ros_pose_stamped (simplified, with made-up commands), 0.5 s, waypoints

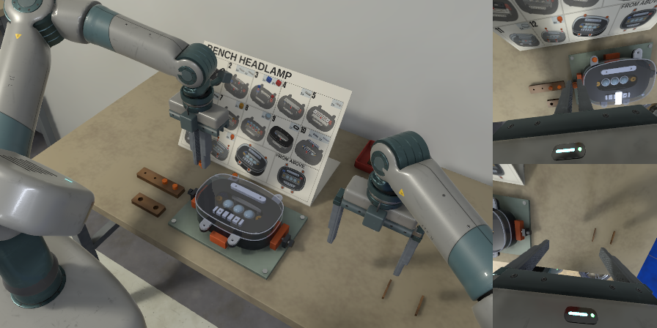R 528 -278 117, 0 0 -100, 11 -99 0, 128. L 513 146 118, 0 0 -100, 11 -99 0, 12. Camera -15 -396 840, 57 44 -70, 62 -78 2
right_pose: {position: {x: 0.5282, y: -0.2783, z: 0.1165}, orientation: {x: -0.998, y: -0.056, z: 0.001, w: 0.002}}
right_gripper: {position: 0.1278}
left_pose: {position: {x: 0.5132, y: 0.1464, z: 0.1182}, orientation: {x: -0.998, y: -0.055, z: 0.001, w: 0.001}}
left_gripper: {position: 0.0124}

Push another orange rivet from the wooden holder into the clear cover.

right_pose: {position: {x: 0.5283, y: -0.2787, z: 0.1164}, orientation: {x: -0.998, y: -0.056, z: 0.001, w: 0.002}}
right_gripper: {position: 0.1275}
left_pose: {position: {x: 0.5775, y: -0.0205, z: 0.1629}, orientation: {x: -0.999, y: -0.054, z: -0.002, w: -0.002}}
left_gripper: {position: 0.0004}
